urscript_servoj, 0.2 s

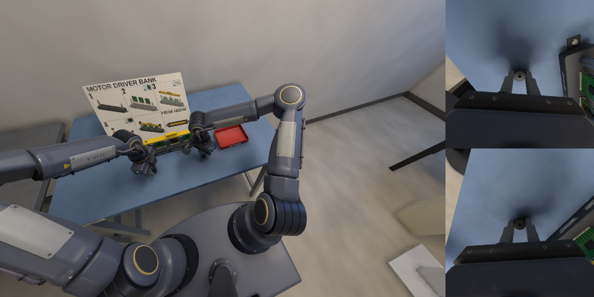R joints 20 57 58 106 111 -74 -57, 426 -73 20, -1 0 -100, 79 61 -1, 25. L joints 19 37 34 111 129 -55 111, 427 172 23, 0 0 -100, 90 -44 0, 25. Torso joints 494. Base. Camera 40 -24 646, 52 -19 -83, -35 -94 0
servoj([0.3511, 1.0027, 1.0179, 1.8540, 1.9390, -1.2880, -0.9968]) # right
rq_move(198) # right
servoj([0.3389, 0.6395, 0.5995, 1.9332, 2.2506, -0.9553, 1.9349]) # left
rq_move(197) # left
set_torso([0.494])
set_base([0.000, 0.000, 0.0000])

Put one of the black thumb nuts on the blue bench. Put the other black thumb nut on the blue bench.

servoj([0.3522, 1.0075, 1.0114, 1.8554, 1.9341, -1.2822, -0.9931]) # right
rq_move(206) # right
servoj([0.3350, 0.6495, 0.5940, 1.9307, 2.2449, -0.9545, 1.9374]) # left
rq_move(206) # left
set_base([0.000, 0.000, 0.0002])
